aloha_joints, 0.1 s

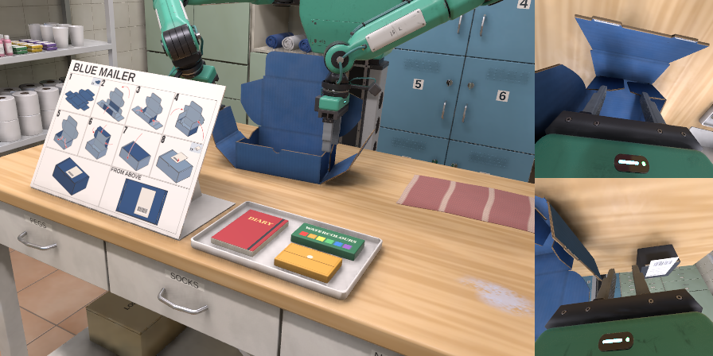R joints 88 35 -105 76 -67 102 37, 572 -257 135, -58 -3 -82, 4 -100 1, 30. L joints 100 24 -124 98 93 -59 -17, 576 105 83, 3 1 -100, 100 3 3, 63. Torso joints 666. Base. Camera 1708 418 468, -85 -36 -39, -41 91 4
[1.741, 0.419, -2.162, 1.712, 1.630, -1.031, -0.300, 0.57, 1.534, 0.619, -1.833, 1.328, -1.163, 1.784, 0.654, 0.28, 0.666, 0.000, 0.000, 0.000]

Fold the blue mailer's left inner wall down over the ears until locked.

[1.722, 0.413, -2.174, 1.706, 1.609, -1.012, -0.290, 0.58, 1.495, 0.582, -1.836, 1.299, -1.176, 1.750, 0.656, 0.36, 0.665, 0.000, 0.000, 0.000]
